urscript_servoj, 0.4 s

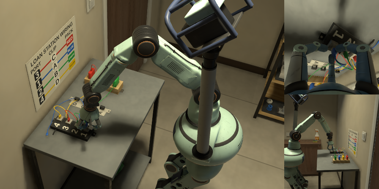R joints -25 36 105 -17 27 39, 469 204 49, 14 -3 -99, 99 2 14, 23, tips 0 -19 132, 17 10 133, -17 10 133. Torso joints 290. Base. Camera -125 1218 1435, 22 -68 -70, -93 -36 5
servoj([-0.4355, 0.6308, 1.8261, -0.3022, 0.4723, 0.6759])
rq_move(213)
set_thumb([0.000, -0.019, 0.132])
set_index([0.017, 0.010, 0.133])
set_middle([-0.017, 0.010, 0.133])
set_torso([0.290])
set_base([0.000, 0.000, 0.0000])

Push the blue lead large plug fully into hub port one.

servoj([-0.4010, 0.6470, 1.7229, -0.1138, 0.6332, 0.4922])
set_index([0.017, 0.010, 0.132])
set_middle([-0.018, 0.010, 0.133])
